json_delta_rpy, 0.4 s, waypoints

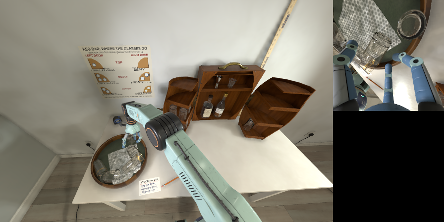R 492 402 111, -22 3 -97, 63 -76 -17, 63, tips 0 -81 146, 17 10 147, -16 10 147. Base. Head -3 43. Camera 53 206 784, 73 -4 -68, -5 -100 0

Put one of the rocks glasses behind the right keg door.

{"arm": {"position": {"x": -12.5, "y": -0.7, "z": -71.6}, "rotation": {"roll": 1.4, "pitch": -1.9, "yaw": 2.4}, "thumb": {"thumb_x": 0.0, "thumb_y": -0.2, "thumb_z": -0.1}, "index": {"index_x": -0.1, "index_y": 0.9, "index_z": -0.3}, "middle": {"middle_x": 0.0, "middle_y": -0.1, "middle_z": 0.0}}}
